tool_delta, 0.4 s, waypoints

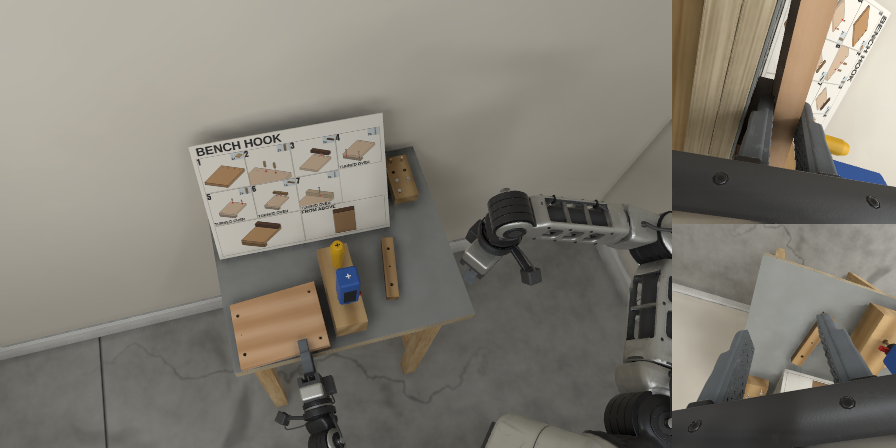R 266 975 395, 0 100 0, -71 0 -71, 54. L -72 1226 308, -24 -1 97, -12 -99 -4, 18. Base. Camera 1253, 0 90 44, 100 0 0

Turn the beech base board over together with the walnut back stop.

R500500500500500500500 L500500500501500500515 B500500500
